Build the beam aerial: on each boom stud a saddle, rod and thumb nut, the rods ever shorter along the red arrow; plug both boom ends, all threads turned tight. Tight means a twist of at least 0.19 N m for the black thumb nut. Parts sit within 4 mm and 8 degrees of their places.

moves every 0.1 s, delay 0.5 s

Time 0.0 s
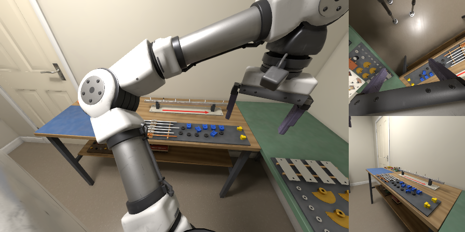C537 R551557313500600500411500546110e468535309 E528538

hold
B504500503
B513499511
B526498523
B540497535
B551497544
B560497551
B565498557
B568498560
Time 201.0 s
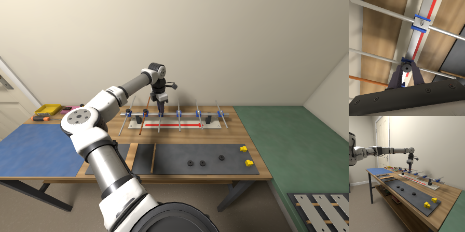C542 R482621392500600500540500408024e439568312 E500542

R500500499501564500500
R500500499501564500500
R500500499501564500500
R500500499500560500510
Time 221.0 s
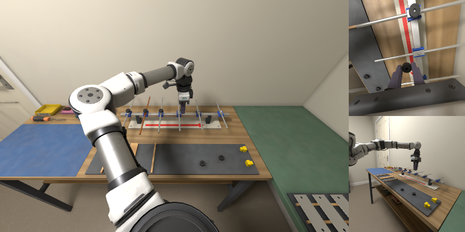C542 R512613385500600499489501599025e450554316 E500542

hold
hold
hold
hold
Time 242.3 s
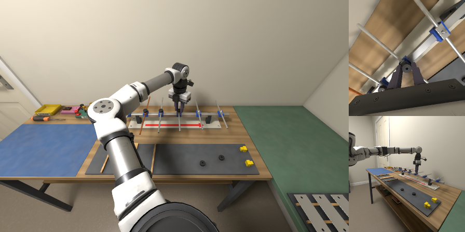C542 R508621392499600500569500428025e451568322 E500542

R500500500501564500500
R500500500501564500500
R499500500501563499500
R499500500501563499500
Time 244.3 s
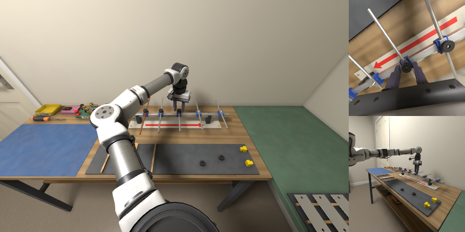C542 R508621392500600500401500512033e451573323 E500542

R500500500500437500500
R500500500499437500500e500499500
R501500500499437500500
R500500500500436500500
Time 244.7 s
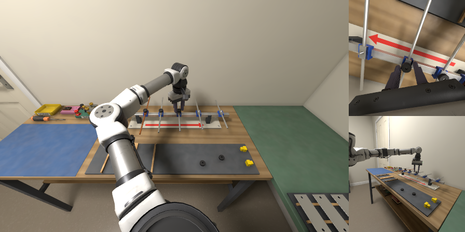C542 R508621392500600500421500439033e451572322 E500542

R500500500500436500500
R500499500500437500500
R500500500499437500500
R500500500499437500500
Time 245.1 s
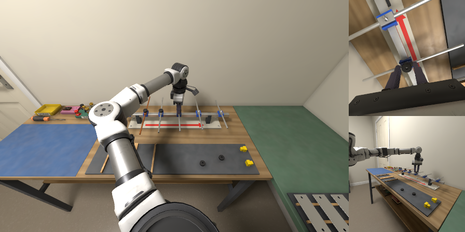C542 R508622392500600500496500400033e451571322 E500542

R500500500499437500500
R500500500500437500500
R500500500500436500500e500496499
R500500500500436500500
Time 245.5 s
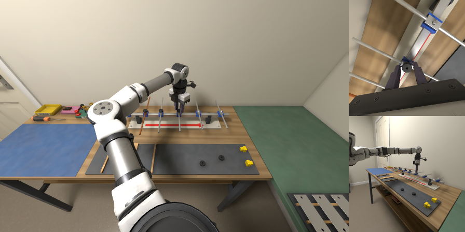C542 R508622392500600500574500433033e451569322 E500542

R500500500499437500500
R500500500499437500500
R500500500499441500483
R501500500500461500500
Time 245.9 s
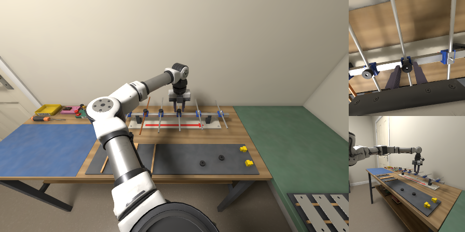C542 R508622392500600500599500515033e451566322 E500542

R500500500500484500500
R500500500
hold
hold
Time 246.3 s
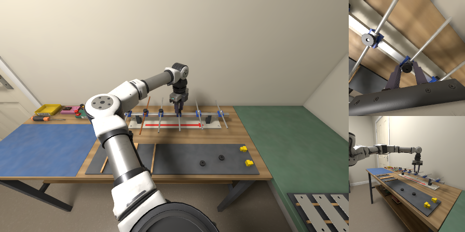C542 R508622392500600500551500586033e452563321 E500542

hold
hold
hold
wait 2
R499500500
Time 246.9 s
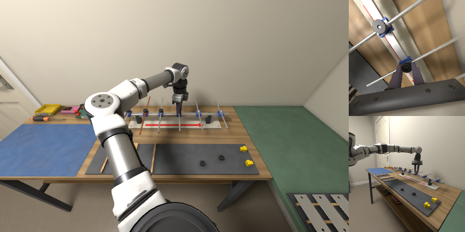C542 R508622392500600500530500595024e452562321 E500542

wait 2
R499500500500523500500
R499499500501547500500
R499499500501560500500
R499499500501560500500
R499499500501561500500
R499499500501561499500
R499499500501561499500
R499499500501561499500
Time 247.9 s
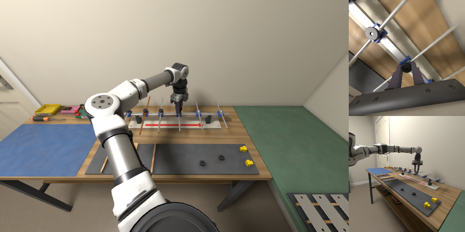C542 R508622392500600500565500576024e451564321 E500542

R499499500501561499500
R499499500501561499500
R499499500501561500500
R499499500501561500500
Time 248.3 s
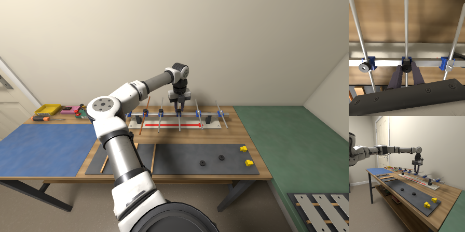C542 R508622392500600499599500513024e451566322 E500542

R499499500501561500500
R499499500501561500500
R499499500501561500500
R499500500501561500500
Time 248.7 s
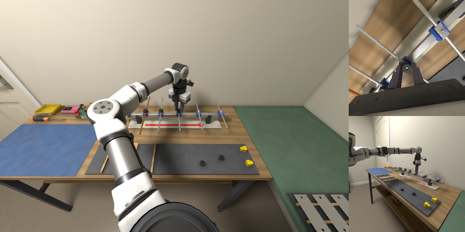C542 R508622392500600500568500427024e451569322 E500542

R499500500501561500500
R499500500501560500500
R499500500501556500500
R499500500501550499500
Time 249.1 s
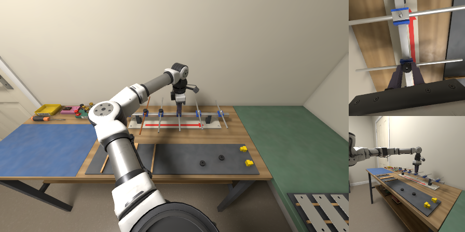C542 R508622392500600499490499400024e451571322 E500542

R499500500501542499500
R499499500501534500500
R499499499500521501500
R499499499500509500500
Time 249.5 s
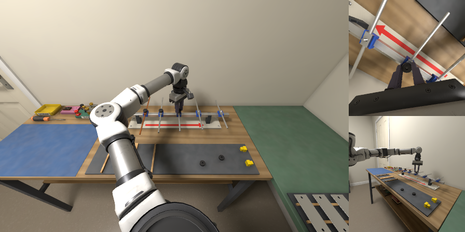C542 R508622392500600499420499439024e451572323 E500542

hold
hold
hold
hold
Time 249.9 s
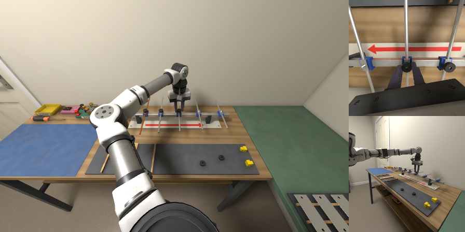C542 R508622392500600500401500488025e451573322 E500542

hold
R499500499500515500500
R499500499500530500500
R498500499500538500500
R498500500501537500510
R498500500501525500508
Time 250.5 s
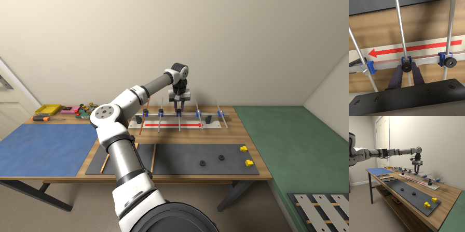C542 R508622392500600500400500491024e451573322 E500542

hold
hold
hold
hold
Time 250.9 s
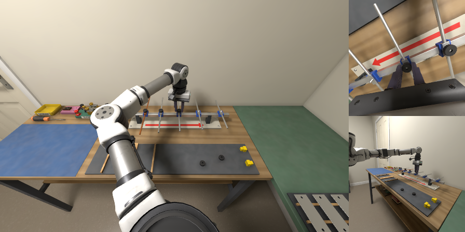C542 R508622392500600500404501527025e451574323 E500542

hold
hold
R501499500499478500500
R501499500499455500500
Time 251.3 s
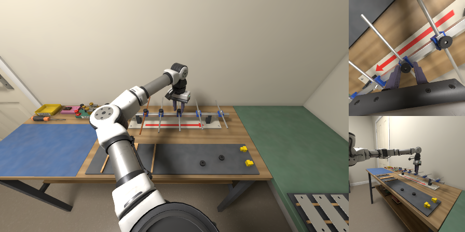C542 R507622392500600500409500542033e450574322 E500542

R500499500499442500500e501500501
R499500500500445500483
R500500500500464500500
R500500500500485500500
hold
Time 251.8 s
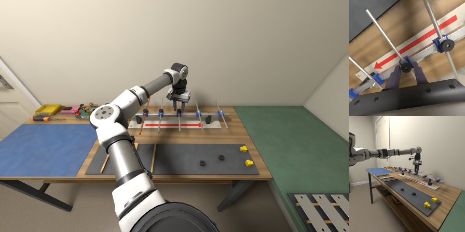C542 R508621392500600500401500514033e451573322 E500542

hold
hold
hold
hold
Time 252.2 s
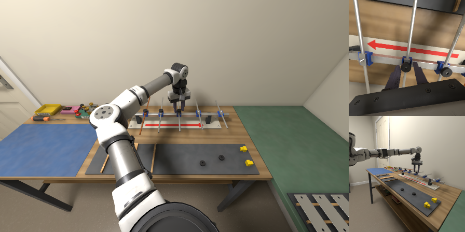C542 R508621392500600500407500463028e450573322 E500542

R499500500500512500500
R499500500500522500500
R499500499500527500500
R499500499500523501500
R499500499500515501500
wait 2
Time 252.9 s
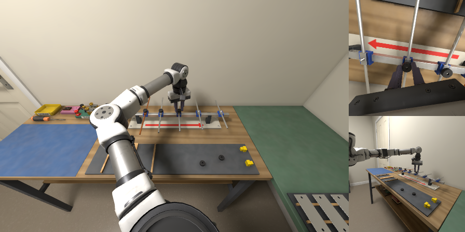C542 R508621392500600500406501466025e451573322 E500542

hold
hold
hold
hold
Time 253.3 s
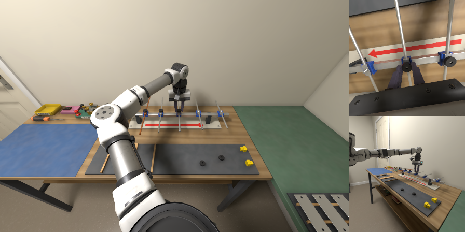C542 R508621392500600500400500494025e451574323 E500542

R499500499500516500500
R499500499500531500500
R498500500500538500500
R498500500500537500510
R498500500500526500508
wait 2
